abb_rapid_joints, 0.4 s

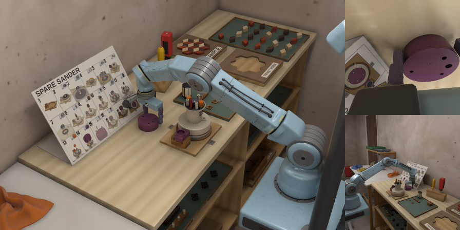R joints -9 60 -24 63 3 73 64, 721 -29 848, 0 0 -100, -99 17 0, 72. Torso joints 476. Base. Camera -183 1172 1948, 44 -67 -60, -84 -54 -1
MoveAbsJ [-8.6,59.7,-24.3,63.0,3.4,72.8,63.6], vmax, fine, tool0;
g_MoveTo 72.0;
Set_torso [476.0];
Set_base [0.0,0.0,0.0];

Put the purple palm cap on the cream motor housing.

MoveAbsJ [-14.5,56.5,-21.2,68.9,2.2,68.0,58.5], vmax, fine, tool0;
